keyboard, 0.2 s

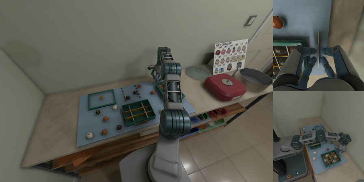R 194 651 770, -1 100 0, 44 0 90, 24, tips 0 -22 157, 22 0 158, 0 22 158, -22 0 158. Base. Camera 705, 0 73 69, 100 0 0

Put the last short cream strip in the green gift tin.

> f11 s1
